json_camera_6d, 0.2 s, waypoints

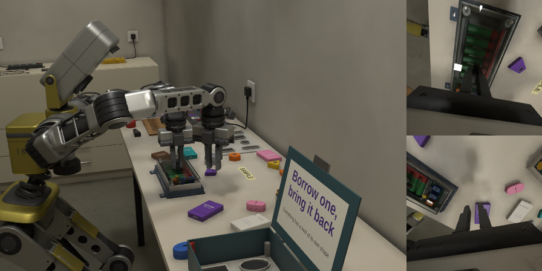R 31 86 1421, 2 95 31, 90 11 -42, 18. L -85 94 1586, 2 95 30, 97 -10 24, 11. Base. Camera 1430, -3 -95 -30
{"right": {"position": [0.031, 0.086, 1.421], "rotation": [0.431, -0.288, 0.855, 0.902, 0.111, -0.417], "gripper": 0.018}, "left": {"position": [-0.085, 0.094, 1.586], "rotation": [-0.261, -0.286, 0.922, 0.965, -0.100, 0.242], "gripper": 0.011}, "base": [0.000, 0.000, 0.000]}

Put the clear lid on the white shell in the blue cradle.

{"right": {"position": [0.031, 0.086, 1.422], "rotation": [0.431, -0.288, 0.855, 0.902, 0.111, -0.417], "gripper": 0.018}, "left": {"position": [-0.084, 0.098, 1.588], "rotation": [-0.261, -0.285, 0.922, 0.965, -0.100, 0.242], "gripper": 0.000}, "base": [0.000, 0.000, 0.000]}
